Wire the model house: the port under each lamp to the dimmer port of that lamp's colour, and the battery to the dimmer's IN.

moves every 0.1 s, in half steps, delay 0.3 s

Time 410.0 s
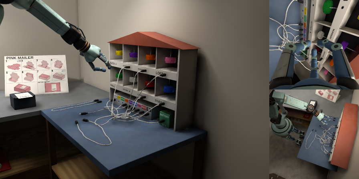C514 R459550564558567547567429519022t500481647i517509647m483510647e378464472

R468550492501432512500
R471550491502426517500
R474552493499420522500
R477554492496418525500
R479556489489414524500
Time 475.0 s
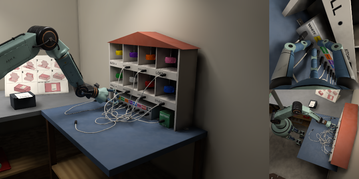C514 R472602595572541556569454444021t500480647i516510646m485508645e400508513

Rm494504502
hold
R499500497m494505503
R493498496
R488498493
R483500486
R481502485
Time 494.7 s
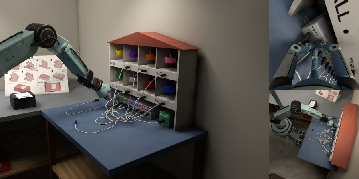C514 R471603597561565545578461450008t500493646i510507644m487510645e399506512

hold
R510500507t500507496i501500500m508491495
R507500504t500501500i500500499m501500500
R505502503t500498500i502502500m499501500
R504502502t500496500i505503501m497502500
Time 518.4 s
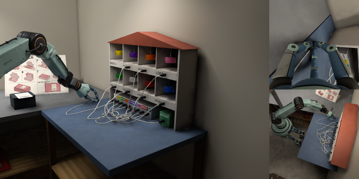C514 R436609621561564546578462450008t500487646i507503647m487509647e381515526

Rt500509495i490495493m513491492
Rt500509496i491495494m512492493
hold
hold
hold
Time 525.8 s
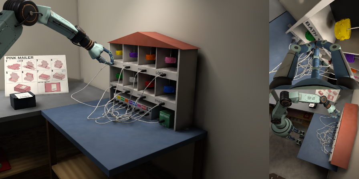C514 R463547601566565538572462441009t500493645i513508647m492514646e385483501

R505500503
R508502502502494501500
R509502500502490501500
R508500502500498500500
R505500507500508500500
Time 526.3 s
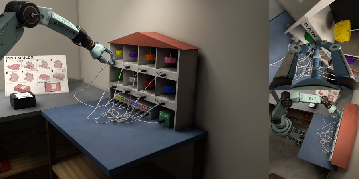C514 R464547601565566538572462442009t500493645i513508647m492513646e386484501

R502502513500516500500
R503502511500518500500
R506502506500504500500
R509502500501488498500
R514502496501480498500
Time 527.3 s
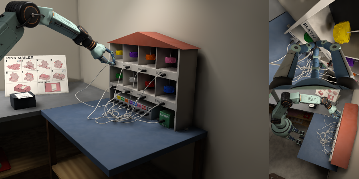C514 R465547601563566541574462445009t500493646i513508647m491512646e387485501

hold
hold
hold
hold
hold
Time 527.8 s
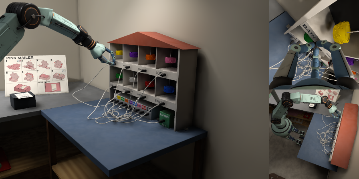C514 R465547602565566537572462441009t500493646i513508647m490512646e386486503

hold
hold
R512504504500490500500
R514504503500482500500
R515502501500480500500
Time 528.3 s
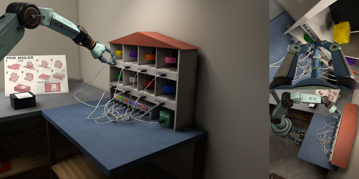C514 R465547602565566537572462441009t500493646i513508647m490512646e386486503

R514502503501482498500
R512504507501496498500
R510504510502510501500
R509506514502518501500
R508504511500516500500
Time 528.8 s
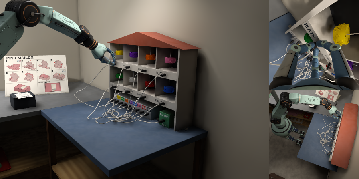C514 R465547602560566545578462451010t500492646i513508647m489511646e387484500

R508502507501502498500
R511502506501488498500
R512502504500482500500
R512502502500484500500
R512502507500496500500
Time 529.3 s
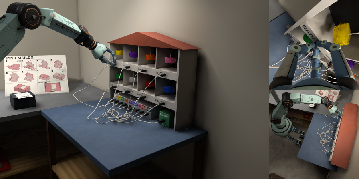C514 R466547603563566541575462446010t500493646i513508646m489512646e387485502

R510502510501510498500
R509504514503516499500
R509504514502516501500i502501501
R509504512500504500500i503502502
R513504509501490498500i505504503
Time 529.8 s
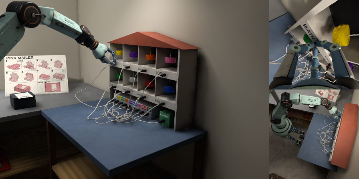C514 R466547603562566542576462447009t500492646i512507646m488511646e388486502

Ri507505504
Ri509506505
R511504508500498500500i511507505
hold
hold
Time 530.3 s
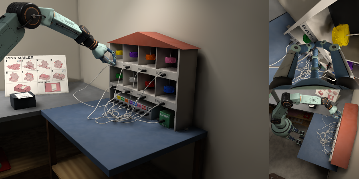C514 R466547603563566542576462447009t500493646i511507646m488511646e388486502

hold
hold
R510504507t500510495i502501501m512489493
R506502506t500503498i501500500m503496498
R504502505t500499500i501501500m499500500
Rt500497500i503502500m497501500
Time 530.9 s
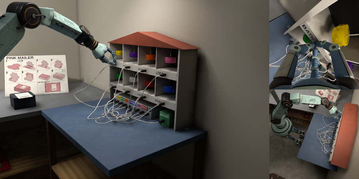C514 R466547603562566542576462447009t500493646i511507646m488511646e388485502

R502502501t500494500i506504501m496502500
Rt500489500i510505502m494501500
Rt500491500i511506502m494500500
Ri512506503m499497500
Ri512506504m502497500
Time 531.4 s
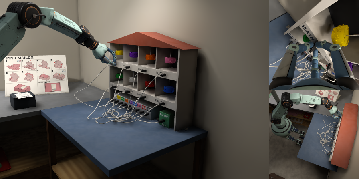C514 R467547603562566542576462447017t500486646i511507644m483513646e388485501

Ri512506504
R502502501t500492501i520510504m495503500
R494500494499500502500t500487501i527514503m488506500
R485496485i528515502
R477488479496498503500m493503500
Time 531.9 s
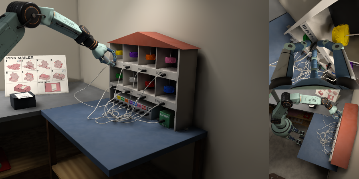C514 R466547603562566542576462447026t500478646i517510644m482511647e387485501

R468476471497496501500i514510500m498501500
R457472458496498498500i500501501
R449468447497498494500i489494501
R452470447498498487500i486492500
R458478448499500481500
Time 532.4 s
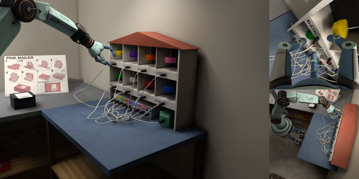C514 R457542594562566542577460450060t500467647i542524647m471516647e383477494

R466484450500500479500i494497499
R475488450502498480500
R484490450503498481500
R491492450505496482500
R497492451507496483500
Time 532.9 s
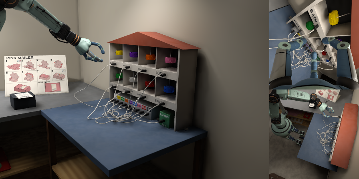C514 R448537581571556543570449451051t500467647i529517647m471516647e374466480

R503494452509494484500
R506496455509494487500
R508498456508494489500
R510498456510492490500
R512498457511492492500
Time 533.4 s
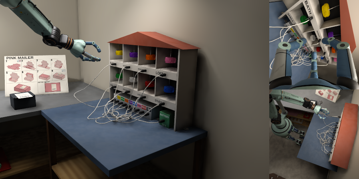C514 R448534568576541550564442450050t500467647i529517647m471516647e371462469

R514498457510492494500
R513496459509492496500
R513498459510490499500
R513498459509490500500
R515498460508490502500
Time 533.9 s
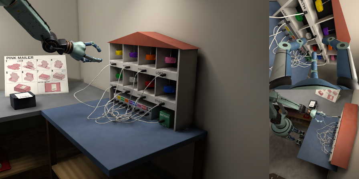C514 R451533557574530559564442449050t500467647i529517647m471516647e368459462

R516496458508492502500
R516496458507492504500
R516498458504492505500
R517496457503492506500
R515496456502492508500
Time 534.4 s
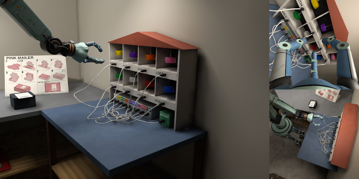C514 R455532546568526568570448451050t500467647i529517647m471516647e366458457

R515496456500492509500
R517496457497494510500
R518496455494496511500
R519494451494496511500
R519494449493498510500
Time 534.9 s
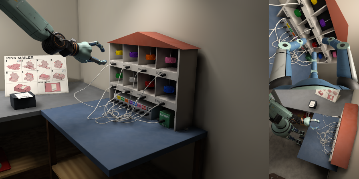C514 R460531533560532573577455456050t500467647i529517646m471516647e362457454

R521494445490500510500
R522494439487504511500
R525492429487508511500
R529490418490514506500
R532490408493520501500
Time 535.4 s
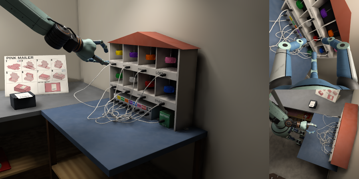C514 R465530519557542571582458460050t500467647i529517646m471516647e359457453

R530494407495522497500
R528494415495522497500
R523494433496518498500
R517496452498512499500
R509498475498506499500
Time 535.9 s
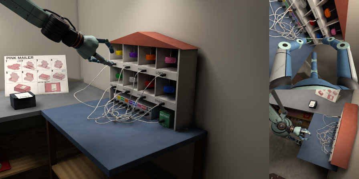C514 R474528493567547557574457448050t500467647i529517646m471516647e355456453

hold
hold
hold
hold
hold
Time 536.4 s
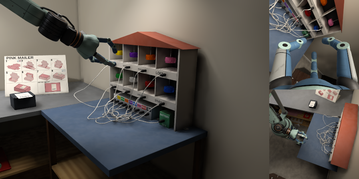C514 R475527488570547554572456446050t500467647i529517646m471516647e354456454

hold
hold
hold
hold
hold
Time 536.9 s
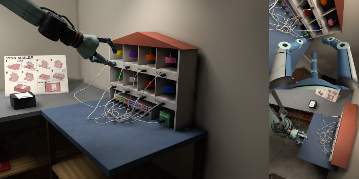C514 R475527488570547554572456446050t500467647i529517646m471516647e354456454

hold
hold
hold
hold
hold
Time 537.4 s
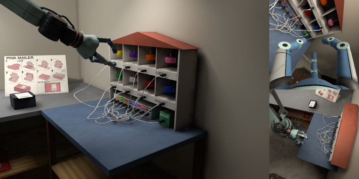C514 R475527488570547554572456446050t500467647i529517646m471516647e354456454

done
